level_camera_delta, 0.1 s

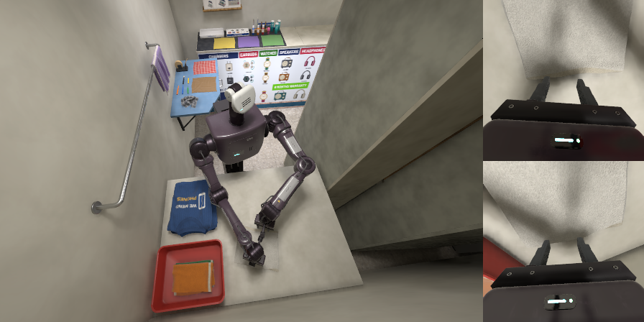R 48 1138 36, -1 99 -13, 94 -4 -33, 54. L 115 1137 211, 0 99 -13, -94 4 34, 54. Base. Camera 1212, -1 85 52, 100 2 0

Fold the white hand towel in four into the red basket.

R509506493500490503500 L491507500501490503500 B500500500
